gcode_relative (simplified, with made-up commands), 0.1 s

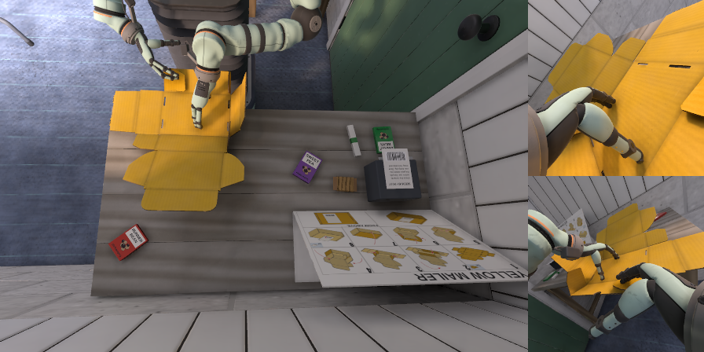R 317 -58 810, -2 94 -34, 98 -4 -17, 81, tips 13 -10 103, 18 89 104, 4 90 105. L 462 20 773, 3 0 -100, -96 29 -3, 81, tips 13 11 103, 17 -89 104, 4 -90 106. Base. Camera 813 144 1500, -20 7 -98, 1 100 7

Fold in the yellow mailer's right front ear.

T1 G91 G1 X7.1 Y-3.8 Z17.3 A0.1 B0.9 C0.2 S80.6
